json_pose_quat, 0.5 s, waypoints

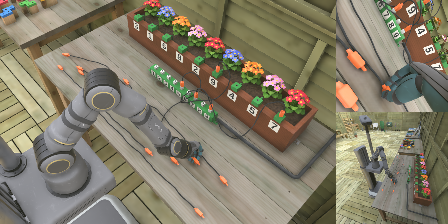R 458 -195 14, 3 -24 -97, 100 9 1, 8, tips 13 28 105, 18 50 106, 3 49 105. Base. Camera 12 -546 1035, 40 45 -79, 75 -66 0
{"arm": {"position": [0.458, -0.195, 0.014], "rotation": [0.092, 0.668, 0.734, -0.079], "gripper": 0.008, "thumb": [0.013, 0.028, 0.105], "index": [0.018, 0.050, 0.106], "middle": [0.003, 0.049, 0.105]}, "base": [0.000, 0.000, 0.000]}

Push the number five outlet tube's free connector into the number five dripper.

{"arm": {"position": [0.466, -0.192, 0.061], "rotation": [0.074, 0.714, 0.696, -0.003], "gripper": 0.000, "thumb": [0.014, 0.042, 0.101], "index": [0.017, 0.039, 0.103], "middle": [0.003, 0.044, 0.103]}}
